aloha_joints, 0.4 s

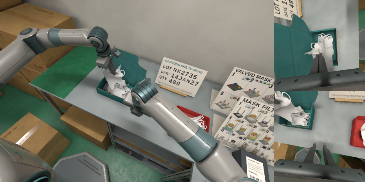R joints 108 59 -96 131 95 -79 67, 500 -247 160, 20 15 -97, 9 -99 -14, 31. L joints 94 16 -79 92 81 -94 -8, 665 -2 178, 24 -7 -97, -96 -14 -23, 2. Torso joints 658. Base. Camera 213 -359 750, 55 23 -80, 47 -88 7
[1.639, 0.286, -1.377, 1.605, 1.422, -1.649, -0.141, 0.02, 1.890, 1.038, -1.676, 2.280, 1.662, -1.384, 1.176, 0.24, 0.658, 0.000, 0.000, 0.000]

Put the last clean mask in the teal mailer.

[1.513, 0.276, -1.485, 1.611, 1.247, -1.495, -0.161, 0.04, 1.894, 1.038, -1.673, 2.279, 1.668, -1.386, 1.175, 0.24, 0.656, 0.000, 0.000, 0.000]
